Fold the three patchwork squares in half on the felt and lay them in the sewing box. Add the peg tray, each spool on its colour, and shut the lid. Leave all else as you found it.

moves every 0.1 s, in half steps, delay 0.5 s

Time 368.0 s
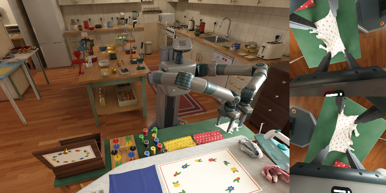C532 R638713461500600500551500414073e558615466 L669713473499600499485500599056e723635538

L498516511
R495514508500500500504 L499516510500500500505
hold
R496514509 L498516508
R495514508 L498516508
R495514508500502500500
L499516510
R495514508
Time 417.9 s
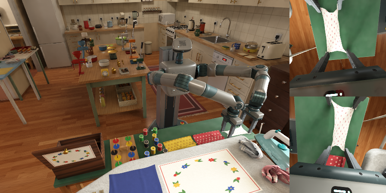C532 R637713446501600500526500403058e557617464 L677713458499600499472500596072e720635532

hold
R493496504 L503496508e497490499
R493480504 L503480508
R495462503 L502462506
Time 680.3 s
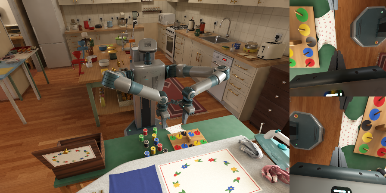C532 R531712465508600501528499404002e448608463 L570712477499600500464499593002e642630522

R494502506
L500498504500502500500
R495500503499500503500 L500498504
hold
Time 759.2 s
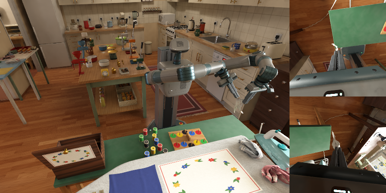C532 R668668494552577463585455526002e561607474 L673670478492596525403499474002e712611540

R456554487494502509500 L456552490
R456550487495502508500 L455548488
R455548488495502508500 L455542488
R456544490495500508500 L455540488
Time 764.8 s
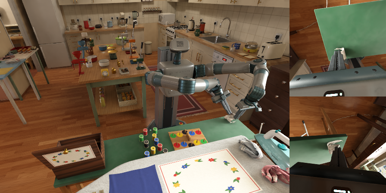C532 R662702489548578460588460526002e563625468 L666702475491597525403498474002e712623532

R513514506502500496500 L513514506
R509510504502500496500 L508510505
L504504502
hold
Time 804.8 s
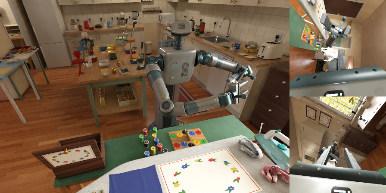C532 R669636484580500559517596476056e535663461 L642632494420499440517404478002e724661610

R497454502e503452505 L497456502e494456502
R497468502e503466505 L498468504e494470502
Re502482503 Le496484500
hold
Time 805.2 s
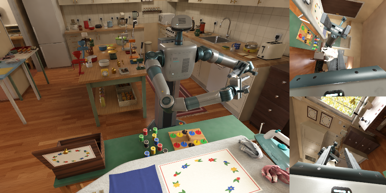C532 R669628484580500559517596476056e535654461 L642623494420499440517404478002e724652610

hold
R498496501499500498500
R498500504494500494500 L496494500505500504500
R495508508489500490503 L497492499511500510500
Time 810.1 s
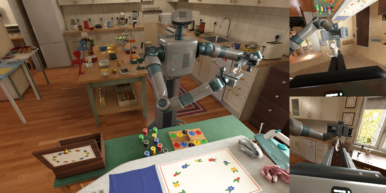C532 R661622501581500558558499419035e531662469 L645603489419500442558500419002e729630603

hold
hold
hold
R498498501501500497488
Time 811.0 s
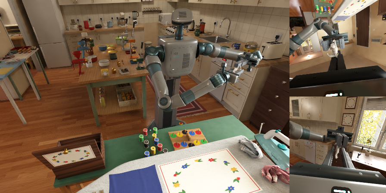C532 R662616503581500558558500419030e532658467 L645603489419500442558500419002e729630603

hold
hold
hold
R497498502500500500497
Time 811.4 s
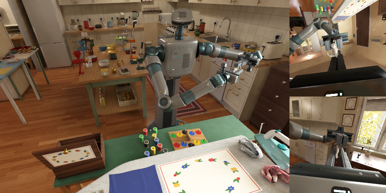C532 R662616502581499558558499419018e533658468 L645603489419500442558500419002e729630603

hold
hold
hold
R497498502500500500495
hold
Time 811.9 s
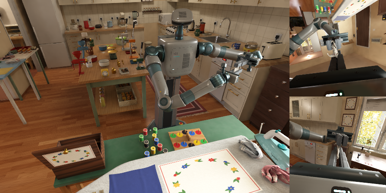C532 R662616502581499558558500419009e533658468 L645603489419500442558500419002e729630603

hold
hold
hold
hold
hold
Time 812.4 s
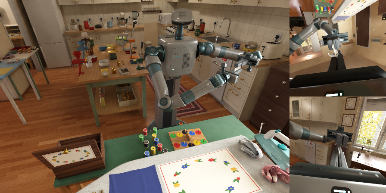C532 R662616503581499558558500419002e532658468 L645603489419500442558500419002e729630603

hold
L497494502
L497488502
L497484502
L497482502
L498484504
L498484504
L498482504
L497482502
hold
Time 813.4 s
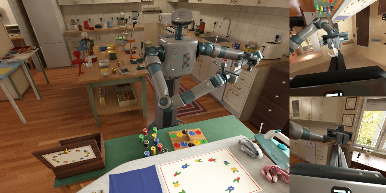C532 R662616503581499558558500419002e532658468 L645602489419500442558500419002e729629603

hold
hold
hold
L497492502
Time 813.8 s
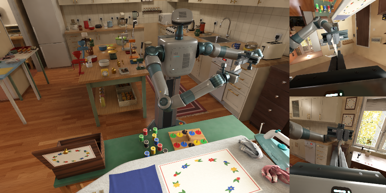C532 R662616503581499558558500419002e532658468 L645599490419500442558500419002e730628603

L497488502
L497484502
L497482502
L497482502
L497482502
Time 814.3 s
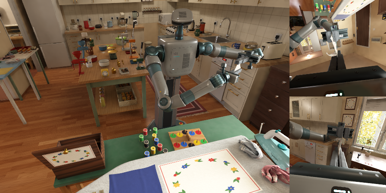C532 R662616502581499558558500419002e532658468 L645598489419500442558500419002e730627603

R499500503498500501500 L497480502
L497482502
L497486502
hold
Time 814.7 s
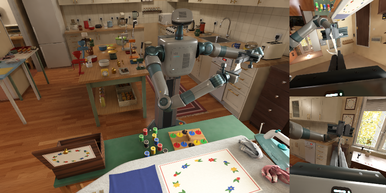C532 R662616502581499558558500419002e532658468 L645596489419500442558500419002e730626602

hold
hold
hold
hold
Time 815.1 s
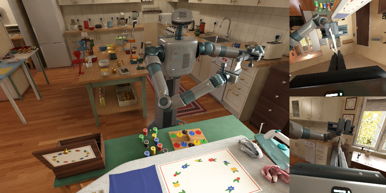C532 R662616502581499558558500419002e533658468 L645594489419500442558500419002e731624602

hold
R497500502 L497492502
L497488502
L497484502
L497482502
L497480502
L497480502
L497480502
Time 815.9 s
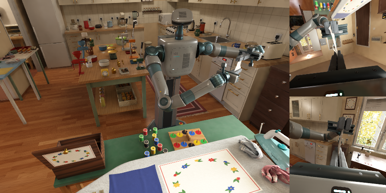C532 R662616502581499558558500419002e533658468 L645593489419500442558500419002e731624601

L497482502
L497486502
hold
hold
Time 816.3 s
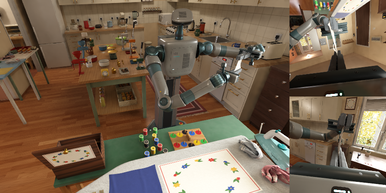C532 R662616502581499558558500419002e532658468 L645591489419500442558500419002e731622601

hold
L497492502
L497488502
L497486502
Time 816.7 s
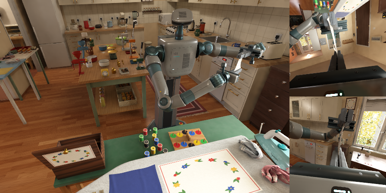C532 R662616502581499558558500419002e532658468 L645589489419500442558500419002e732621600

L497484502
L497484502
L497484502
L495484503
L495484503
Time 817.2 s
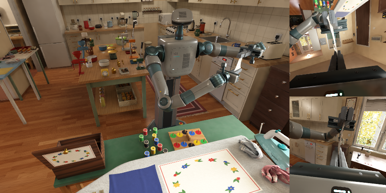C532 R662616502581499558558500419002e532658468 L645588489419500442558500419002e732621600

hold
L497492502
hold
hold
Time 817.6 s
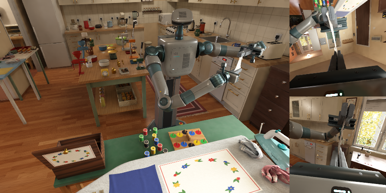C532 R662615502581499558558500419002e532658468 L645586489419500442558500419002e732620600

hold
hold
hold
hold
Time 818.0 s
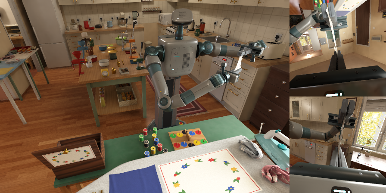C532 R662615502581499558558500419002e533658468 L645585489419500442558500419002e732619599

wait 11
R498506504498500501508
hold
hold
hold
hold
hold
hold
hold
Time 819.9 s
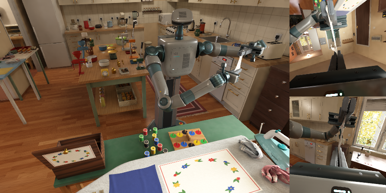C532 R662616502581499558558499419002e532658468 L645584489419500442558500419002e732619599

hold
hold
L497494502
L497492502
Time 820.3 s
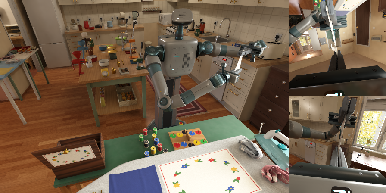C532 R662616503581499558558499419002e532658468 L645584489419500442558500419002e732619599

L497490502
L497488502
L497488502
L497488502
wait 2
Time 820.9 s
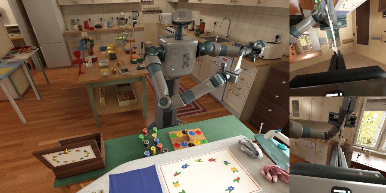C532 R662616503581499558558499419002e532658468 L645584489419500442558500419002e732619599

hold
hold
hold
hold
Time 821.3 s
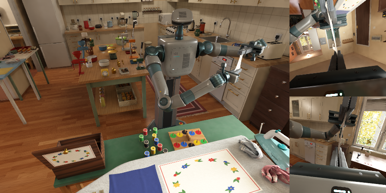C532 R662616502581499558558499419002e532658468 L645583489419500442558500419002e732618599

R498502501500500500510
R498502501500500500507
R498498501500500500500
R497496502
R497496502500500500521
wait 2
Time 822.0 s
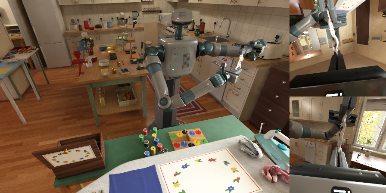C532 R662616503581499558558499419013e532658468 L645582489419499442558500419002e732618598

hold
R495498503500500500530
R493498507
R490496514500500500531
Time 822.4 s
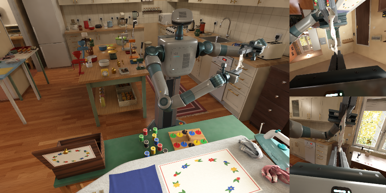C532 R662616503581499558558499419013e533658468 L645582489419500442558500419002e732618598

R486492519
R480486525500500500529
R473484524
R467482526500500500506
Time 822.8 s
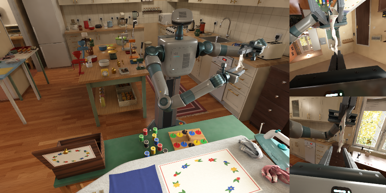C532 R662616502581499558558500419059e532658468 L645582489419500442558500419002e732618598

R464484525
R466484521
hold
R488494508
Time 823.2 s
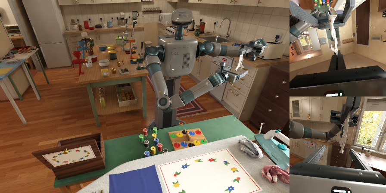C532 R660616505581499558558500419118e531658467 L645582489419500442558500419002e732618598

hold
hold
hold
hold
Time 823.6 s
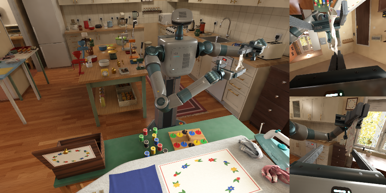C532 R655613508582500558558500418124e527657466 L645582489419500442558500419002e732618598

hold
hold
R497498502
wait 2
R497492502 L497492502
R497480502e502480499 L497480502e500488496
R497462502e502462499 L497462502e500470496
R497446502e502446499 L497446502e500454496
R497432502e505438497 L497432502e500444493
R497430502e505436497 L497430502e500444493
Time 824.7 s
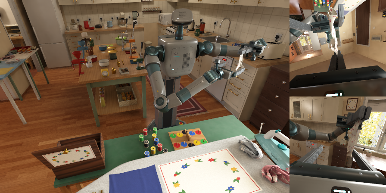C532 R654613509581499558558500419124e526657466 L645582489419500442558500419002e732618598

R497432502e506438498 L497432502e500444493
R497440502e504442500 L497440502e500448496
R497444502e503446501 L497444502e501450497
R497446502e503448501 L497448502e499452498
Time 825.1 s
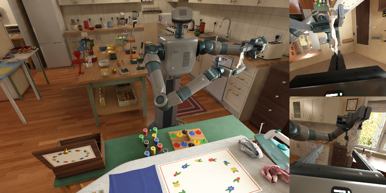C532 R654608509581499558558500419124e526652465 L645577489419500442558500419002e732614598

R497446502e504450502 L497448502e499452498
R497444502e504448502 L497446502e499452498
R497446502e502448503 L497446502e499450498
R497454502e502452506 L497454502e498452501
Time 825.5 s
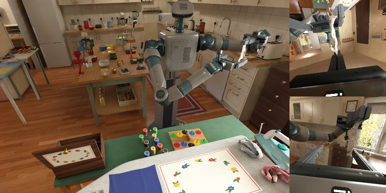C532 R654597509581500558558500419124e526642465 L645566489419500442558500419002e732604597

R497470502e502468506 L497468502e498466501
hold
hold
hold
